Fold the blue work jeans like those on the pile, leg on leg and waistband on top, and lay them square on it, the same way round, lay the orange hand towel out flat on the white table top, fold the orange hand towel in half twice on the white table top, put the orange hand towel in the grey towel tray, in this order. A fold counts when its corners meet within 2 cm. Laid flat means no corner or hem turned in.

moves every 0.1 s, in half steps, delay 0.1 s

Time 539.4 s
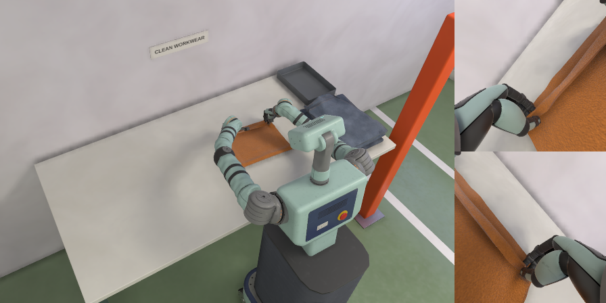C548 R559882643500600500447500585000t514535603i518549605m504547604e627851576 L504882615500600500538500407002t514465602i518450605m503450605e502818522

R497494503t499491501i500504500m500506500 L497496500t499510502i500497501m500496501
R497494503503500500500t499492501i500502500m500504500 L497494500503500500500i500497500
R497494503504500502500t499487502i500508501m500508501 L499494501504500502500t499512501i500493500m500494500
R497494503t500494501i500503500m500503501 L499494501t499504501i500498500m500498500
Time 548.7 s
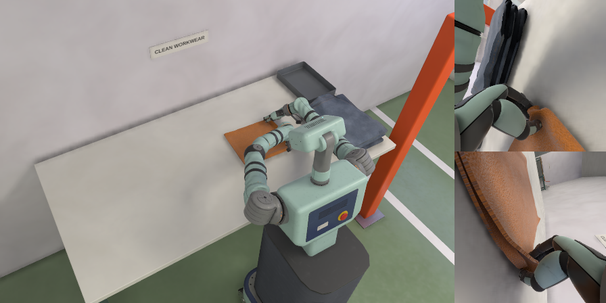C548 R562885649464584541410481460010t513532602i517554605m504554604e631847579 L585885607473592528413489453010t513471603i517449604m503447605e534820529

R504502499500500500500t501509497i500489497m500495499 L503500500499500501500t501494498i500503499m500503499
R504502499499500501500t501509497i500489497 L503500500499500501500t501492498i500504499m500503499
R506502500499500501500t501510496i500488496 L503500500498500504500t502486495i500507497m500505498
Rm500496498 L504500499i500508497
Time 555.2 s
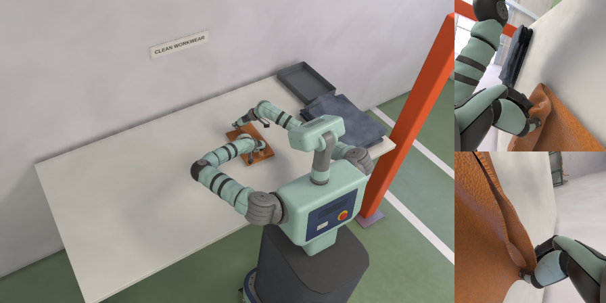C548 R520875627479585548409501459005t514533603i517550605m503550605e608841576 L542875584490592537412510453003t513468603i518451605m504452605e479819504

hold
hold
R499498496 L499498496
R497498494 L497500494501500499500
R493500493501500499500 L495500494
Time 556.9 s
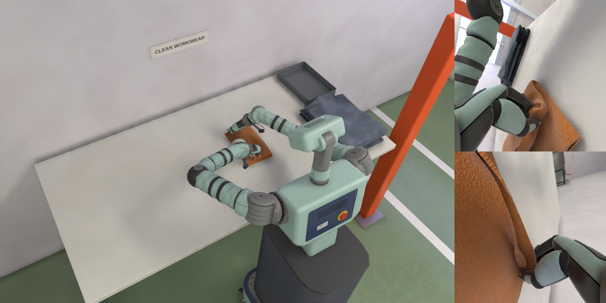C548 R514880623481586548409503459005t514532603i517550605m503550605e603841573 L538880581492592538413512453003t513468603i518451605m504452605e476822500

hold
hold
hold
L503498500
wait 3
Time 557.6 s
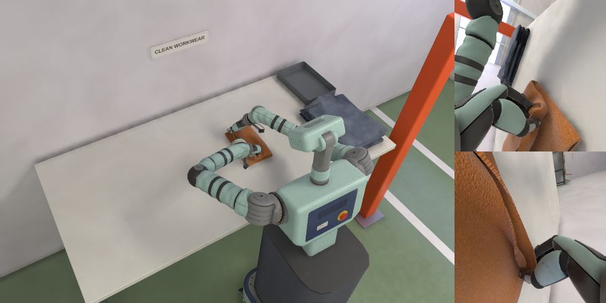C548 R514880623481586548409503459005t514532603i517550605m503550605e603841573 L538880581492592538412512453003t513468603i518451605m504452605e476822500

R499496496 L500496497500500503500t500495499i500505499
R497496494500500503500 L497496494498500504500t500496499i500504499m500501500
R497496494498500504500t499503499i500496499m500499499 L497496494498500504500t500498500i500503500
R496496496498500504500t499497500i501500500m500502500 L496496496497500506500t500502500i499499500m500498500
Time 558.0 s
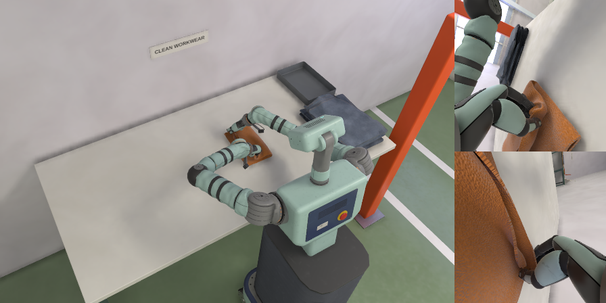C548 R513880622480586548409501459005t514532603i517550605m503550605e603842572 L537880581490592537412509453004t513468604i518451605m504452605e476822500

R496494496498500504500t499493501i500503500m500504500 L496496496497500506500t500506500i500496500m500495500
R497494494498500504500i500503500 L497496494497500506500t500504500i500498500m500497500
R497496494498500504500t499491501i500506500m500505500 L499496496497500506500t500509500i500493500m500493500
R496496496498500504500t500495500i500503500m500503500 L499496496497500506500t500504500i500496500m500497500
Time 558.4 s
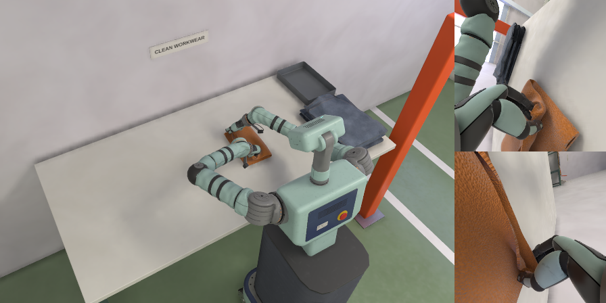C548 R512880622477586546409498459014t513526604i517553605m503553605e602842572 L536879580486593535412505453012t513473604i518448605m504448605e476820501

R497494494498500504500t500494500i500505500m500505500 L497496494497500506500t500507500i500492499m500494500
R497494494498500504500t500498500i500502500m500502500 L496496496497500506500t500502500i500497500m500497500
R499494496498500504500t500495500i500505500m500505500 L496494496498500504500t500506500i500495500m500494500
R497494494t500498500i500503500m500502500 L499494496498500504500t500503500i500498500m500497500
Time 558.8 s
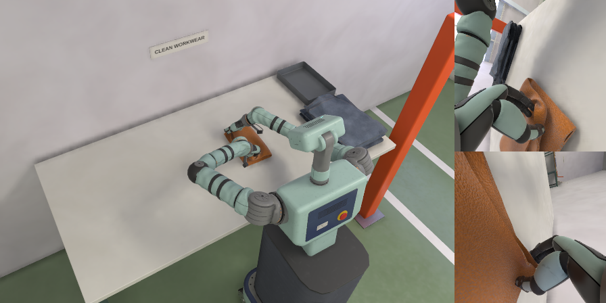C548 R510880621475586545409495459025t512520604i518558605m503558605e602842572 L535879580483593533412500453024t513479604i518441605m504443605e477818502

R497494494500500503500t500495500i500506500m500506500 L499496496497500506500t500506500i500495500m500494500
R497494494500500506500t500498500i500502500m500502500 L497496494497500506500t500503500i500498500m500497500
R499494496498500504500t500494500i500506500m500506500 L496494496497500506500t500506500i500494500m500494500
R497494497498500504500t500497500i500502500m500502500 L497494497497500506500t500503500i500497500m500498500
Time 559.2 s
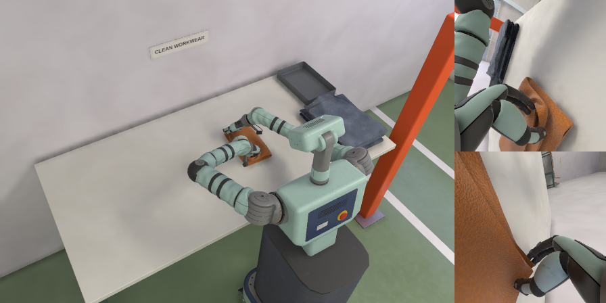C548 R509879621472585544409492459033t512517604i518563605m503563605e602843571 L534879579479593531412496453034t513484604i518437605m504437605e477816502

R496494496498500504500t501493500i500506500m500506500 L499494496497500506500t500507500i500494500m500494500
R497494494498500504500t501498500i500502500m500502500 L497494494497500506500t500503500i500498500m500498500
R497492494498500504500t500494500i500506500m500506500 L496494496497500506500t500506500i500494500m500494500
Rt500495500 L497494497498500504500
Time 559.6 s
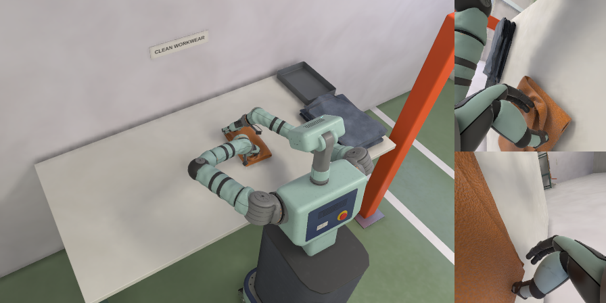C548 R508879620470585543409488459043t513511604i518567605m503567605e601843571 L533878578475593529412491453044t513489604i518432605m504432605e477814503

R502494496500500503500i500504500 L500496497500500503500
hold
hold
hold
L500494497
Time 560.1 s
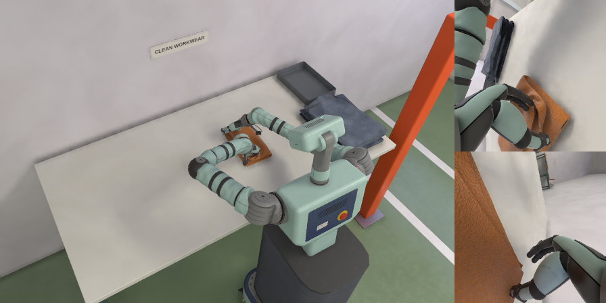C548 R507878620468585543410487459052t513507604i518572605m503571605e601843571 L532878578474592528412490453052t512493604i518428605m504428605e477814503

R504494499 L500490494
R506492500 L499488493
R507490499 L500488492
R508488500 L499488490
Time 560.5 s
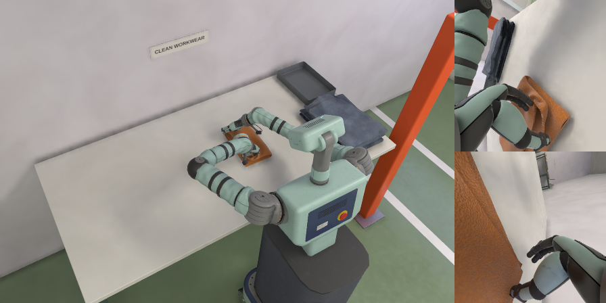C548 R508878620468585543410487459052t513507604i518572605m503571605e602843571 L532876577474592528412490453052t512493604i518428605m504428605e477813502

R510488502 L495488488
R510488502 L494492487
R511490501 L494494484
R511490501 L491496484
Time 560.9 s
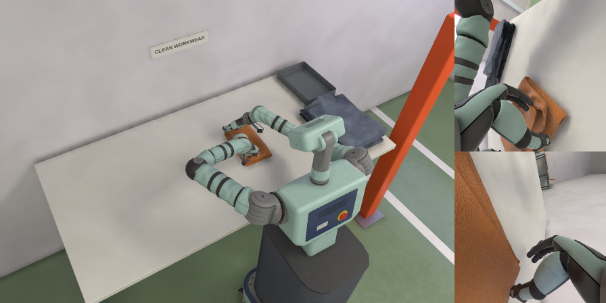C548 R510876621468585543410487459052t513507604i518572605m503571605e603843572 L530875575474592528412490453052t512493604i518428605m504428605e475811501

R510488502 L489496485
R510488502 L491500487
R510490502 L491502490
R510490502 L491504490
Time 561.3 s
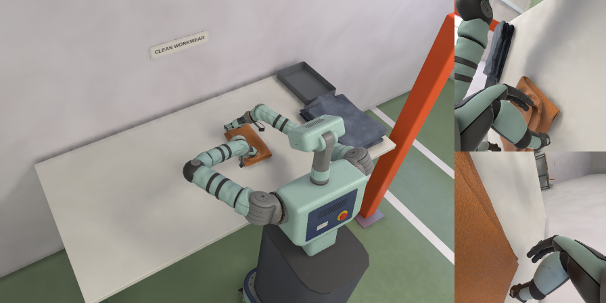C548 R511874622469585543410487459052t513507604i518572605m503571605e605843573 L528875572474592528412490453052t512493604i518428605m504428605e473811497

R508490500 L491508490
R508490500 L492510491
R507490502 L492508491
R507490502 L495508491
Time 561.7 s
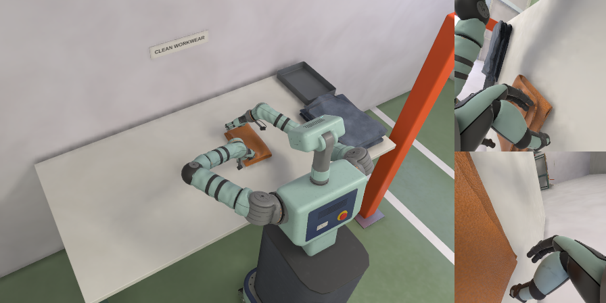C548 R513873623468585543410487459052t513507604i518572605m503571605e606843574 L526877571474592528412490453052t512493604i518428605m504428605e471812495

R508490500 L496506493
L497504497
R504494499 L500502497
L500500497
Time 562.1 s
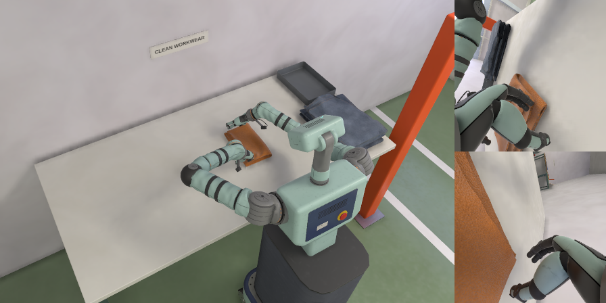C548 R514872624468585543410487459052t513507604i518572605m503571605e607843574 L524879570474592528412490453052t512493604i518428605m504428605e471813494

hold
hold
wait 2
L503496497500500497500
L504496499500498494500t500499500i500502500m500501500
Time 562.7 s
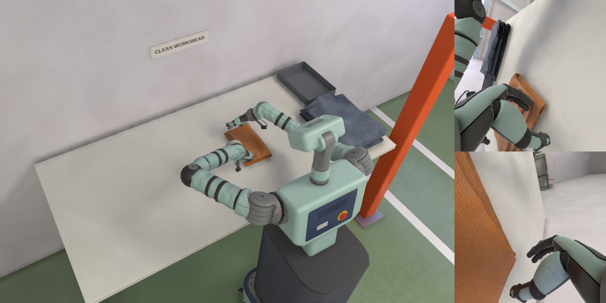C548 R514872624468585543410487459052t513507604i518572605m503571605e607843574 L524879570474592528412490453052t512493604i518428605m504428605e471813494

L503496500502498490500
L503494500504498486500t500497500i500503500m500503500
L503494500504496483500t500495500m500501500
L503496500502494482500t501491500i500505500m500502500
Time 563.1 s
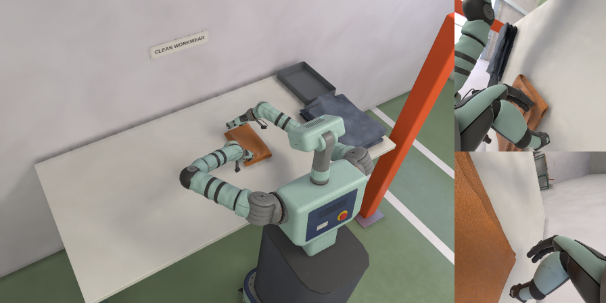C548 R514872624468585543410487459052t513507604i518572605m503571605e607843574 L525879570482594529413498451048t513491604i518431605m504430605e470815492

L506496500504496480500t500499500i500501500m500501500
L506496500504496480500t500495500i500504500m500503500
L504496502504494480500t499500500i500502500m500502500
L504498502504494480500t500499500i500501500m500501500
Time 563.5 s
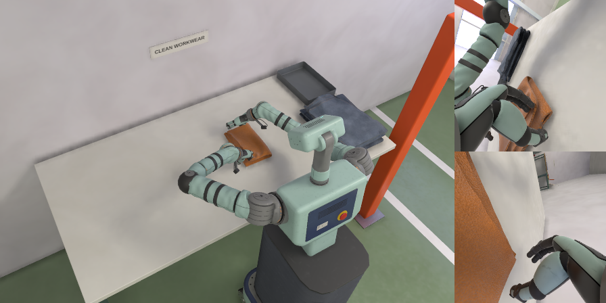C548 R514872624468585543410487459052t513507604i518572605m503571605e607843574 L526878571495595531415513448040t513486604i518434605m504432605e468818489

L506500500505494482500t500493500i500505500m500503500
L508502500507494480500t500498500i500503500m500505500
L508502500507494480500i500501500m500501500
L507504502505494482500t500495500i500504500m500502500
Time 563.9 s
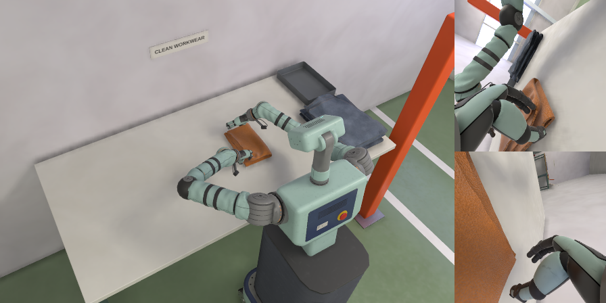C548 R514872624468585543410487459052t513507604i518572605m503571605e607843574 L527879571508593535421527445033t513482604i518438605m504436605e467823486

L507506502505492482500t500500501i500502500m500502500
L506506500504492483500t500498500m500502500
L506506500502492490500t501492498i500505499m500505499
L507508499499492496500t500499500i500502500m500504500
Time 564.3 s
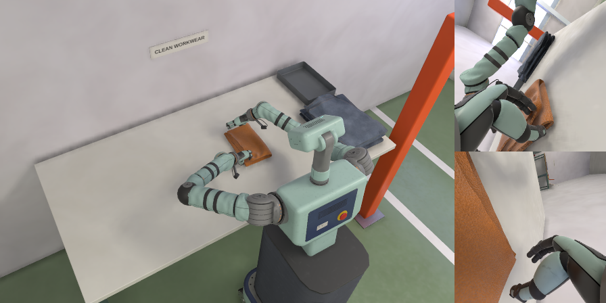C548 R514872624468585543410487459052t513507604i518572605m503571605e607843574 L528881572518591538429539442029t513480605i518440605m504438605e468829483

L507506496497492497500t500497500m500501500e502496509
L506504497t499503501m500501501
L506500497500498500500t500499500
Lt500494499i500504500m500502500
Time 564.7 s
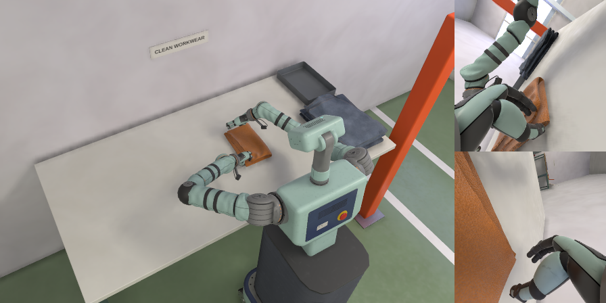C548 R514872624468585543410487459052t513507604i518572605m503571605e607843574 L529883572518591538432539438024t513478604i518442605m504440605e468828483

Lt500495499i500503500
Lt500497499
Lm500502500
Lt500501500m500501500
Lt500502501
Li500499500
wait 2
L504498499497500503500
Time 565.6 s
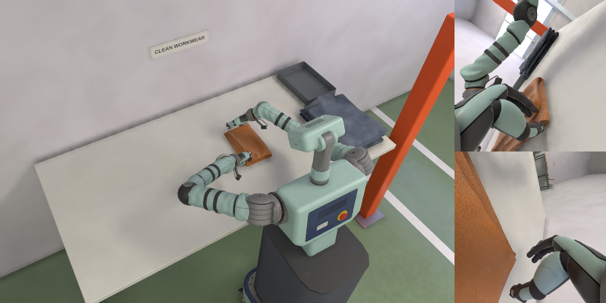C548 R514872624468585543410487459052t513507604i518572605m503571605e607843574 L529883572518591538432539438019t513475604i518444605m504443605e468829483

L506498497497502503500t500498500i500501500m500501500
L504496496503502497500t501493498i500504499m500502499
L500496494508502490500t501488496i500508498m500504498
L498498491509502489500t502483494i499511497m500506498
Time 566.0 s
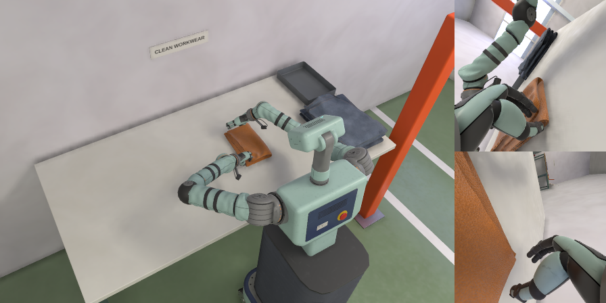C548 R514872624468585543410487459052t513507604i518572605m503571605e607843574 L529883572518591537432539438017t513474604i518445605m504444605e468828484

L498500491510500488500
L499500493513502485500t501492497i500506498m500504499
L497500494515504484500t501493498i500507498
L496500493518502481500m500502500
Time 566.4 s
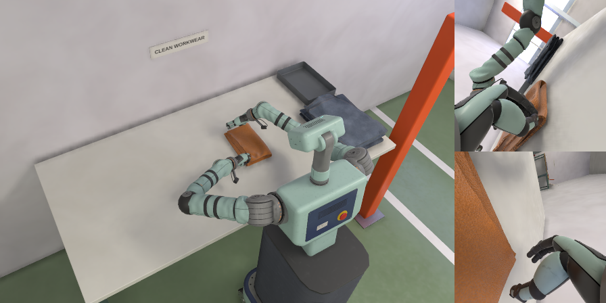C548 R514872624468585543410487459052t513507604i518572605m503571605e607843574 L528883571528585544435551443000t514460600i517453603m504450603e469840476

L496500493518502481500t501495498i500506498m500502500
L497498494510502488500t501494498i500507498m500503500
L500498497504500496500t499511504i500497501m500498502
Lt499508504m500496502
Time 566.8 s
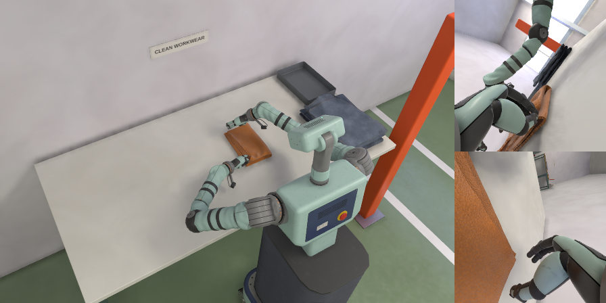C548 R514872624468585543410487459052t513507604i518572605m503571605e607843574 L527883570539576552441564450000t514460600i518453604m504452603e476856468

Lt500500501i499502500m500499501
Lt500503501i500498501m500499501
Lt500505501i500500501m500501501
hold
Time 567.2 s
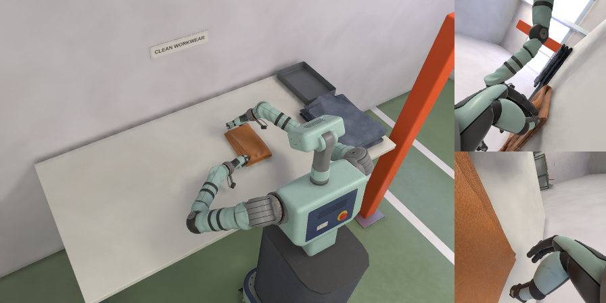C548 R514872624468585543410487459052t513507604i518572605m503571605e607843574 L527883570539576553441564451002t513465603i517452605m504450605e476856467

Lt500504501
hold
hold
R506494495497504497500
R512492492494508497500t500501500i500499500 L501494499497500500500
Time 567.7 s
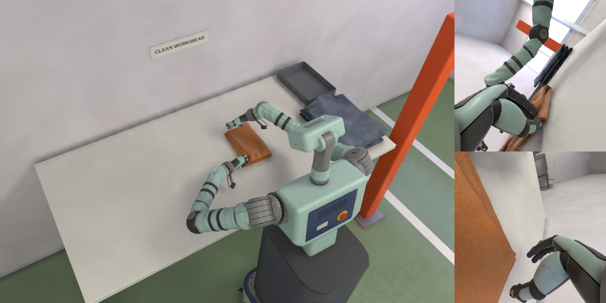C548 R514872624468585543410487459052t513507604i518572605m503571605e607843574 L527883570539576553441564451008t513471604i518451605m504450606e476856467

R517490490490510495500 L501492499496502501500
R520488487486514494500t500502500 L500490497497502503500
R523488484485518492500t500501500i500499500m500499500 L499490499496502501500
R525488480483520491500t500501500i500498500m500498500 L499490499494502503500
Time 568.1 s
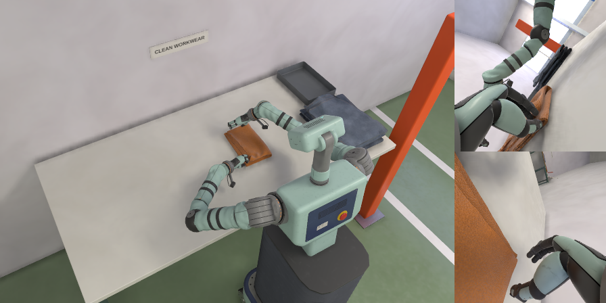C548 R517871622475589539406488468051t513508604i518571605m503571605e610843575 L527882570538577551440563450008t513471604i518451605m504450606e475854468

R527488479482522489500t500504500i500497500 L499490499494502503500
R522490477481522491500t500502500i500499500e514494509 L500490500494502503500m500501500
R521492476480522493500t500504500i500498500m500499500 L500492500494502503500
R520494474482522498500t500500501i500499500 L500492500494504503500t500499500i500501500
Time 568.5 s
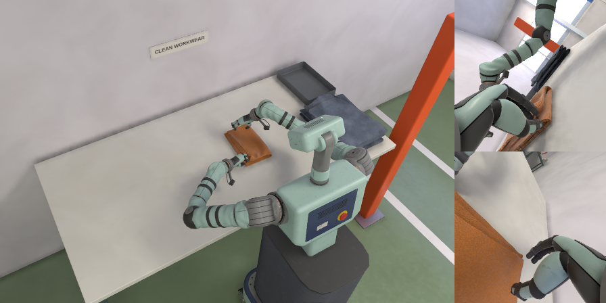C548 R522869617488595530401492485046t513510604i518569605m503570605e614843577 L527881570538580547439560448008t513471604i518451605m504450606e473850470

R520496474480522499500t500499500m500499500 L499494501494504503500
R520498474480522499500t500499500m501500500 L497492506497504503500m500501500
R518496473482522501500t500500499m500499500 L495492507497504503500
R518496473482524501500t500501500i500499500m500498500 L495494510496504501500i500501500
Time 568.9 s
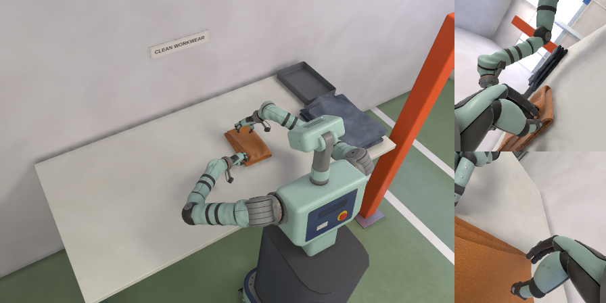C548 R527869611493598517400493504046t513510605i518568605m503569605e618845577 L526880571538582543436557448006t513470604i518452605m504451606e472848472

R518498473482524501500t500504500i500497500 L494494511496504501500t500499500i501500500
R518498473482522501500t500501500i500499500 L491494514497502503500i500501500m500501500
R520498471480522502500t500504500i500498500m500499500 L491494517496502504500
R520496471480524502500t499500500i500499500 L491496517494504503500
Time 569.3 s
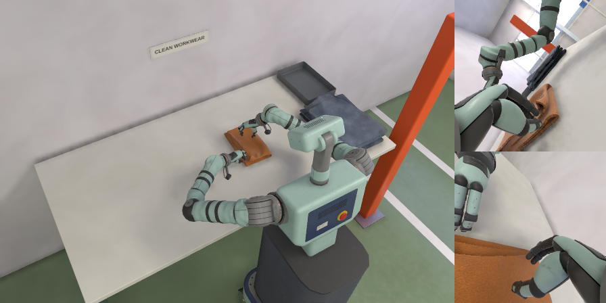C548 R530869606495600506402494521042t513512605i518566605m503567605e622848577 L524879573538584539434555448005t513470604i518452605m504452605e472846476

R521498473480524499500t499500500i500499500m500499500 L491496517497504503500e506488527
R520498471480522499500t500499500m500500501 L489496518497504503500i500501500e506488527
R518498470482522501500t501500500m500499500 L489494521497504503500t500499500i501500500
R520500471482524501500 L489496521496502504500t500497500i500503500m500503500
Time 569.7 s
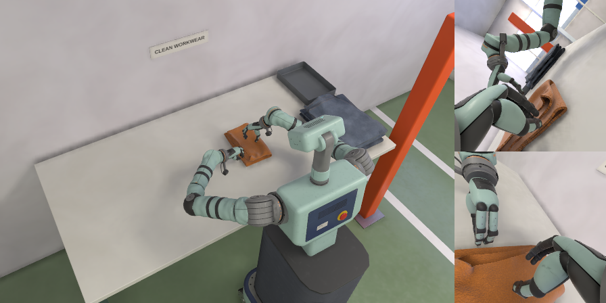C548 R535869598494599490409498541040t512513604i518565605m503567605e626850576 L521879577538586535431551448004t513469604i518453605m504453605e473844481

R520498471482524501500t500505500i500497500m500498500 L488496522496502504500t500495500i500505500m500505500
R518500470482524501500t500501500i500499500m500499500 L488496522494504503500t500495500
R509504465484524503500t500504500i500497500m500498500 L490498525493506504500t500497499i500503499m500502499
R502508460487524504500t500499500i500501500m500499500 L489502529493508507500t501491497i499507497m500503498
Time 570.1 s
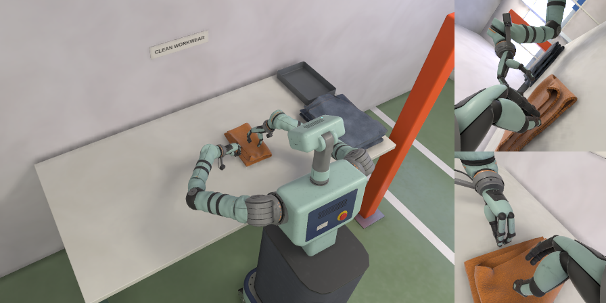C548 R539869591490597478418505557037t513515605i518564605m503565605e630853575 L518879583537588530429548448000t513466605i518456606m504457606e475842488

R495510459490522504500 L489504529493508507500t500492498i499506498m500503499
R490510463493520504500i500501500 L490504528494508505500t501494499i500503499m500502500
R493508471493516504500 L493502522497506506500t501495499
R495504480494510503500 L496500514498502504500t501497499i500501500m500501500
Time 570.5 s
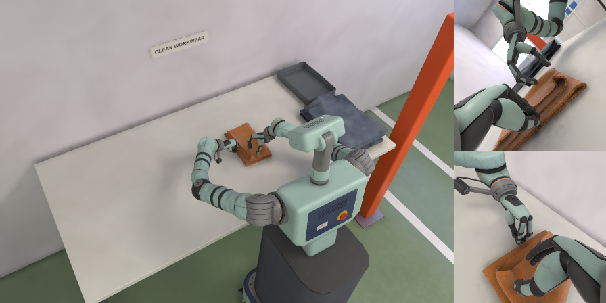C548 R537872583482595472429507570037t513515605i518564605m503564605e630858572 L515881589536591523424542451000t512465605i518459605m504459605e481840498

R498500489 L500498506i500500499m500501500
R500498494 Li500500499
R500498497500500500500 Lt501496498i500502499m500501499
R501496499 Lt501495498i500503499
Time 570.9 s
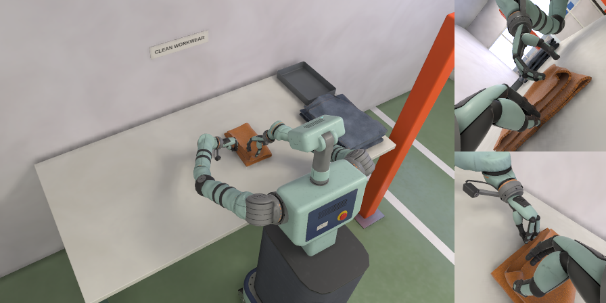C548 R536873580480594471433509573037t513514605i518564605m503564605e630859571 L515881591534591522423541451000t512465605i518457605m504459606e483839501

Lt501495498i499504499
Lt501495499
Li499504499
L500496497t500495499
hold
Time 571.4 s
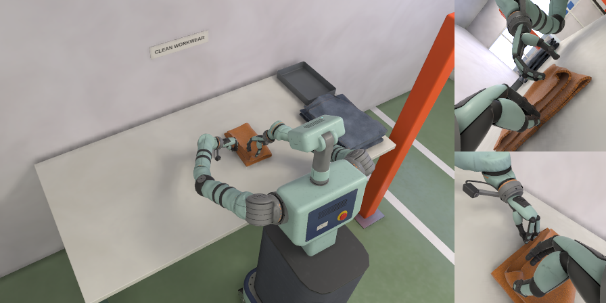C548 R536873580480594471433509573037t513514605i518564605m503564605e630859571 L515881591534591522423541451000t512464605i518457606m504458605e483839501

Lt500496499i500503499
Lt501497499
Li500502499
hold
Li499503499
Lt500496499
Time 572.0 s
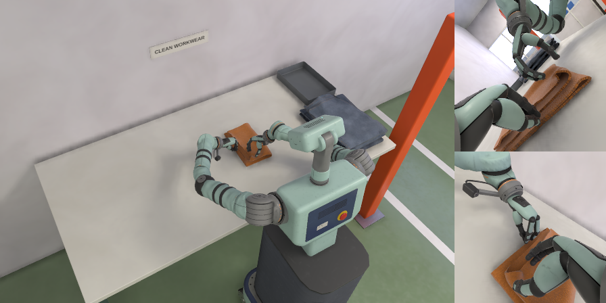C548 R536873580480594471433509573037t513514605i518564605m503564605e630859571 L515881591534591522423541451000t512464605i519457606m504458605e483839501

hold
hold
Li500503499
Lt501497499
hold
hold
hold
Lt501496499
hold
hold
hold
hold
hold
Lt500497499
hold
hold
hold
hold
Lt501496499
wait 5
Lt501497499i499502499
hold
hold
Lt501496499i500503499
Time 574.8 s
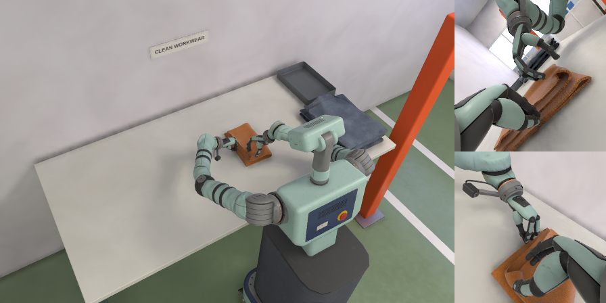C548 R536873580480594471433509573037t513514605i518564605m503564605e630859571 L515881591534591522423541451000t512465605i518457606m504458605e483839501

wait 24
Lt500497499
hold
hold
hold
hold
hold
hold
hold
hold
hold
Lt501496499
hold
hold
hold
hold
hold
hold
hold
hold
hold
hold
Lt500497499
Rt500501500i500499500
hold
R503498497503502500500i500499500m500499500
R503498494506502500500t500501500
R505498493507502499500t500502500i500498500m500498500
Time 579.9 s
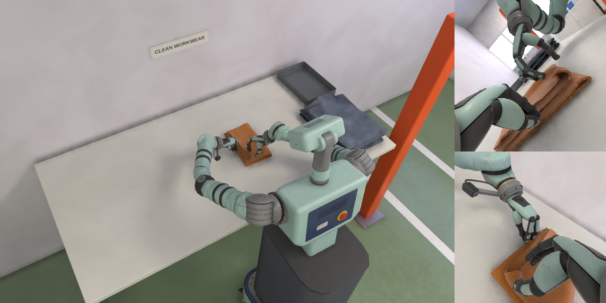C548 R537873580480594472433508574036t513515605i518563605m503564605e630859570 L515881591534591522423541451000t512464605i518457606m504458605e483839501

R507498493508502500500t500504500e500510492 L504498499t501496499
R507500493510502502500t500501500i500499500
R505502493510504502500t500502500i500498500m500499500
R505502493508504500500t500507498i500495499m500497499 Li499503499
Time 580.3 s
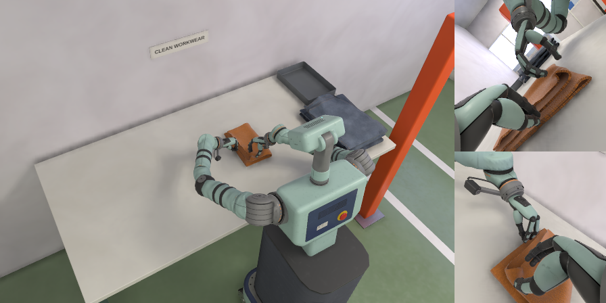C548 R538874579479595479435502576032t513517605i518562605m503562605e631861569 L515881592534591522423541451000t512464605i518457606m504458605e483839501

R505504493510502499500t500501500i500499500m500499500 L503498497
R505504493511502501500t500505499i500497499m500498499 L504500499
R505504493510502502500t500498501i500501501m500501501 Lt501497499i500503499
R505504493510504502500t500504500i500497500m500498500
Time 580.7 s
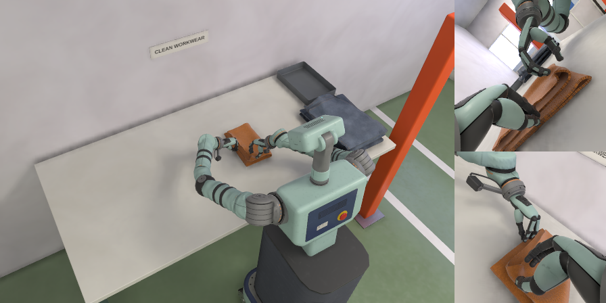C548 R538875578478597487436496577025t513521604i518559605m504560605e632863567 L515882592534591522423541451000t512464605i518457606m504458605e484839501

R503506494511504501500t500499501i500501501m500500501 L501498499
R503508494510502499500t500501500i500499500m500499500 L501500499
R503508497507502499500t500505499i500496499m500497499 L503502497
R503510497507502499500t500501500i500498500m500498500 L503502497t501493498i499506498m500503499
